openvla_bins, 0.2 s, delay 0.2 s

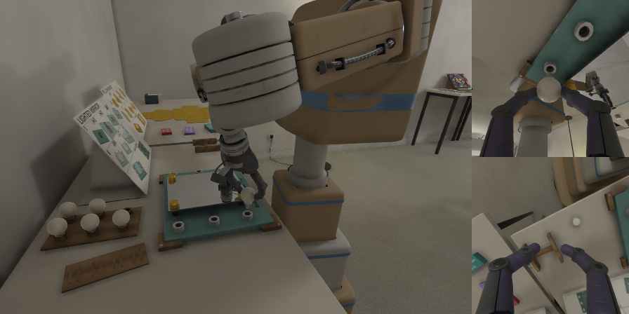R -43 -183 1075, -1 92 40, -23 38 -90, 31, tips 0 -24 146, 0 24 147. L 30 89 622, 20 74 64, -82 -23 53, 30, tips 0 22 146, 0 -25 146. Base. Camera 425, 1 -92 -39

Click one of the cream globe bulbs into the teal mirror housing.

128 128 128 128 128 128 63 128 128 128 128 128 128 128 128 128 128 128 128 32 128 128 128 128 128 128 128 128 128
